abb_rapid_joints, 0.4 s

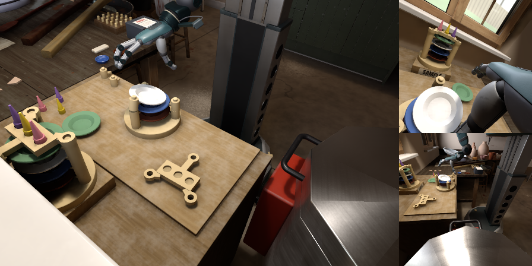R joints 11 72 132 -79 19, 452 -54 887, 35 13 -93, 86 -44 26, 96, tips 14 -37 107, 21 128 111, 4 130 109. Torso joints 835. Camera 912 448 1294, -60 -40 -70, -60 80 5
MoveAbsJ [11.5,72.5,132.1,-78.7,19.2], vmax, fine, tool0;
g_MoveTo 96.0;
Set_thumb [14.1,-36.6,106.8];
Set_index [20.9,127.7,111.1];
Set_middle [4.0,129.8,108.6];
Set_torso [835.1];

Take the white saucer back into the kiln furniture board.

MoveAbsJ [7.8,80.6,122.6,-77.9,19.3], vmax, fine, tool0;
Set_thumb [14.6,-30.6,112.1];
Set_index [20.9,123.3,112.8];
Set_middle [4.0,126.0,112.7];
